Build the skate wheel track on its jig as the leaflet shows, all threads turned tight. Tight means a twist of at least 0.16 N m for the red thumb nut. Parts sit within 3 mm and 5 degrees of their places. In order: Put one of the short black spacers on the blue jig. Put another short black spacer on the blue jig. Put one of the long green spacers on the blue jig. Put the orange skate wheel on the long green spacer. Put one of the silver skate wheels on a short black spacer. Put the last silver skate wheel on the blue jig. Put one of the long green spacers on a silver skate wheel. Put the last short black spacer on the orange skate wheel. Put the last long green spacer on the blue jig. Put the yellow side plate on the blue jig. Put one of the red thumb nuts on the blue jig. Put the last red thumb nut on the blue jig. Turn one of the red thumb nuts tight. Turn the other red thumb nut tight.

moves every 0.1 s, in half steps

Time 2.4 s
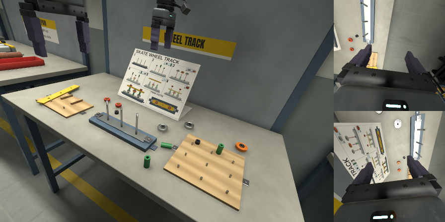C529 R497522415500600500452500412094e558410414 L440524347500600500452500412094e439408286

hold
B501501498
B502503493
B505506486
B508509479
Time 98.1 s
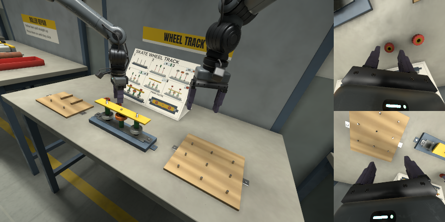C529 R537557360500600500400500497080e572446309 L449594426500600500448500585050e389482418

L498538502500500500487
L500530500
L502520500
L500510500
hold
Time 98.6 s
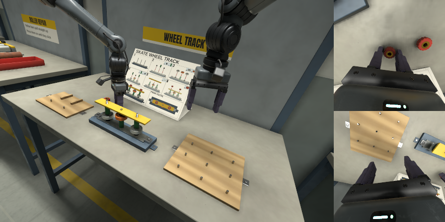C529 R537557360500600500400500497080e572446309 L449601426500600500448500585037e392486415

hold
L500500500502500500463
hold
hold
hold
L500496500
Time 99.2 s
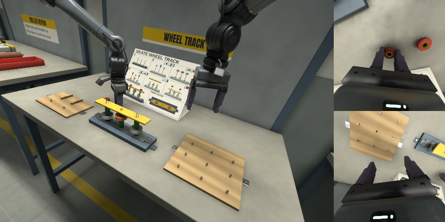C529 R537557360500600500400500497080e572446309 L449601426500600500448500585030e391486416

L502476498
L505452493
L517434472e487472519
L530430445498500500500e503474516
L542442424
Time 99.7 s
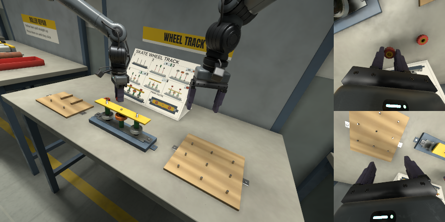C529 R537557360500600500400500497080e572446309 L453588420500600500448500585030e389481419

L548454415
L551458410
L551460410
L549460411e558498482
L552460412e571476488
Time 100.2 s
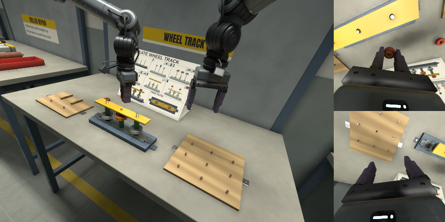C529 R537557360500600500400500497080e572446309 L466576395500600500448500585030e401481416

L552460412e583460488
L550460413e588458480
L548466413e578466474
L545476420e568486464
L533494440
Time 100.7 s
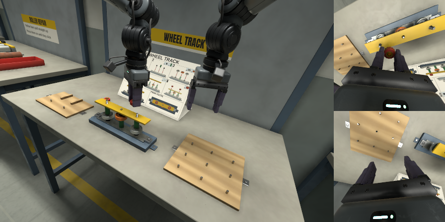C529 R537557360500600500400500497080e572446309 L480566372500600500448500585030e423473410

L519510464
L507510486
hold
hold
hold
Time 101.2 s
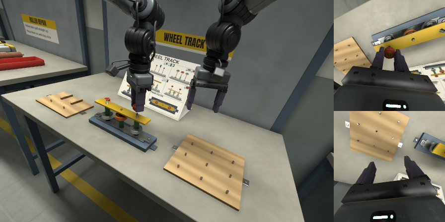C529 R537557360500600500400500497080e572446309 L483568367500600500448500585030e426474406

L500508500
L500514502
L500516502
L502516500
L502518500
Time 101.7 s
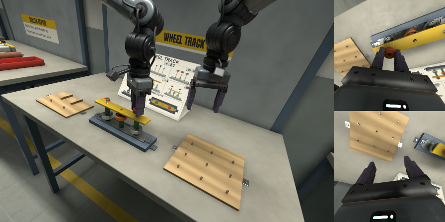C529 R537557360500600500400500497080e572446309 L483571368500600500448500585030e426476405

L500516500
L498510500
hold
hold
L500500500
hold
hold
hold
L500500500500500500513
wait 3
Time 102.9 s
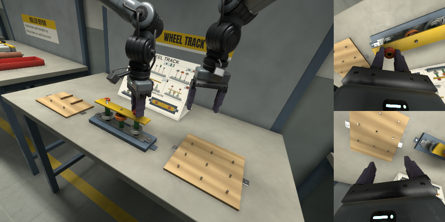C529 R537557360500600500400500497080e572446309 L483573368500600500448500585035e426477405

hold
hold
L500492500500500500506
L498472500
L492458510e496472521
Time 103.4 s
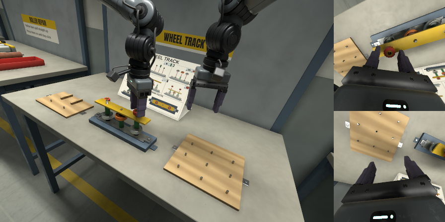C529 R537557360500600500400500497080e572446309 L483571368500600500448500585049e426476405

L474458534e483454540
L456476558e461458551
L445504572
L442526577
L442534577
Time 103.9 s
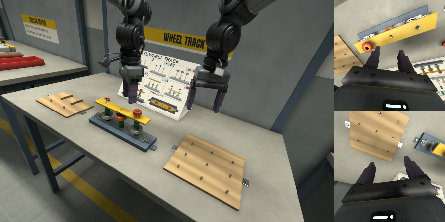C529 R537557360500600500400500497080e572446309 L473566381500600500448500585049e414469417

L442536579
L442534579
L442534579
L442534579
L442534579
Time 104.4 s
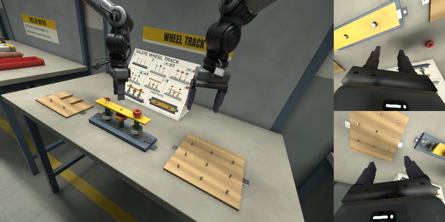C529 R537557360500600500400500497080e572446309 L455577405500600500448500585049e395469424

L442532577
L442532579
L442534579
L442534577e462498504
L445532572e470498502
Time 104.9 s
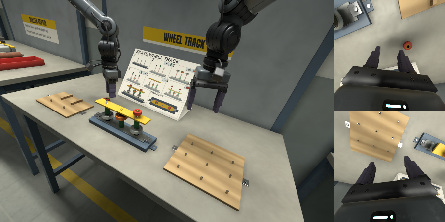C529 R537557360500600500400500497080e572446309 L439586426500600500448500585049e381470426

L454526564e478500500
L464520546
L479512529
hold
L499500504
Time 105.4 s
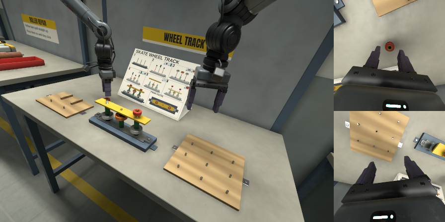C529 R537557360500600500400500497080e572446309 L431591437500600500448500585049e378470426

hold
L500500500
R492500502500496500469 L500506500
R472498504500484500500 L500518500
R456496507500468500500 L500530500
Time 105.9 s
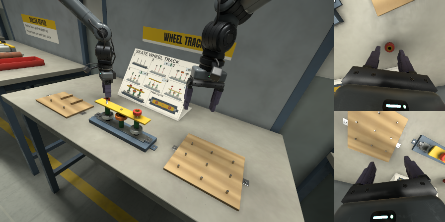C529 R533556360500600500401500489080e572446311 L431593437500600500448500585049e379471425

R453496507500446500500 L498538500
R454496507500432500500 L500538500500500500488
R456498507500428500500e490496541 L500530500
R458498506500428500500e491494538 L500518500502500500460
R458496506500428500500e489498537 L500506500502500500460
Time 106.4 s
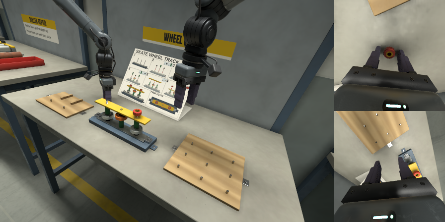C529 R522556362500600500423500436049e569446321 L431601437500600500448500585048e382477422

R458496506500428500500e487496539 L500502500500500500460
R456496507500428500500e484494544 L500500500500500500466
R458496506500428500500e482498542
R458498504500428500500e483498540
R458498504500428500500e482494542
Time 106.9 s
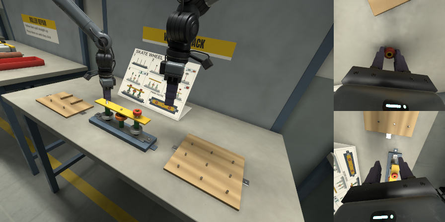C529 R509555364500600500489500401049e565445333 L431601437500600500448500585030e382477422

R456496507500428500500e476494545
R457496509500428500500e476496544 L500490500
R458498506500428500500e474494544 L502468498
R458498506500428500500e472494542 L506444487e482462520
R458500506500428500500e470496543 L513428463
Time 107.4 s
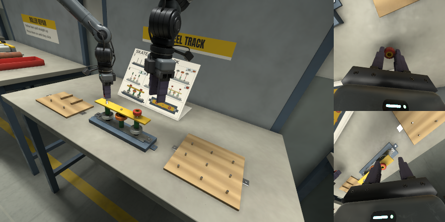C529 R498554366500600500555500417049e558444345 L431592435500600501448499585030e379472425

R458504506500428500500e466498544 L522428436
R458510504500428500500e463504542 L528440417
R462514504500428500500e465502540 L533448410
R466520505500428500500 L535450407
R471526506500428500500e470524524 L534452405
